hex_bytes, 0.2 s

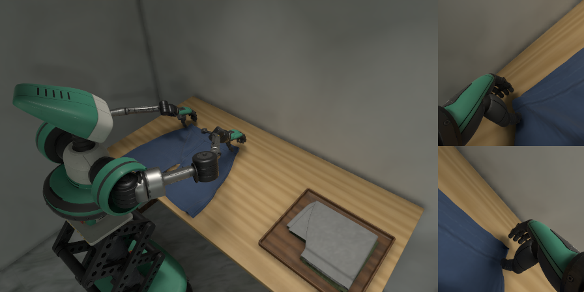R 31 1106 1226, 23 97 9, 55 -20 81, 51, tips 15 14 124, 21 80 125, 4 80 125, -13 80 122, -28 82 109. L -225 1113 1442, 15 98 13, -72 20 -67, 51, tips 15 -13 125, 21 -80 125, 4 -80 125, -13 -80 122, -28 -82 109. Base. Camera 1930, -3 67 74, 100 5 0

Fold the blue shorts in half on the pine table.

7EE8067728148167B67788008008008008008008008008008008008008008008008037F377A7E0807822763800800800800800800800800800800800800800800800800800800
